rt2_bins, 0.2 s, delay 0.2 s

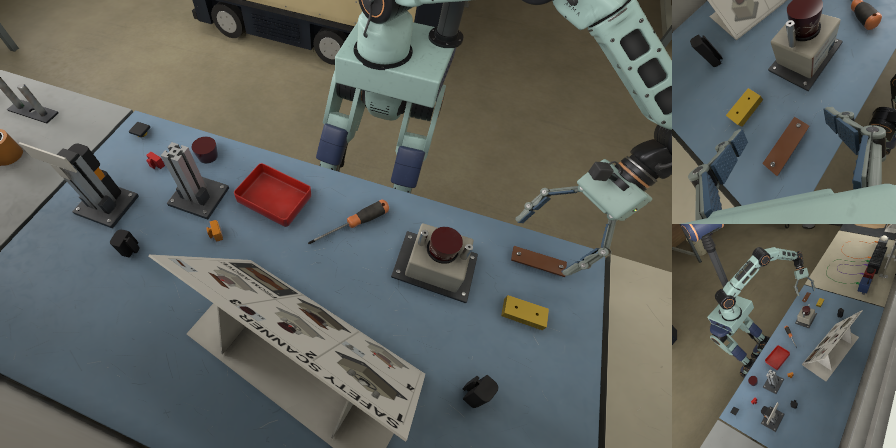R 405 469 880, 47 -41 -79, -67 -75 -1, 121. Base. Camera 922 234 1573, -49 -20 -84, -37 93 0

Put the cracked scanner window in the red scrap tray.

0 128 124 136 139 136 80 39 128 128 128
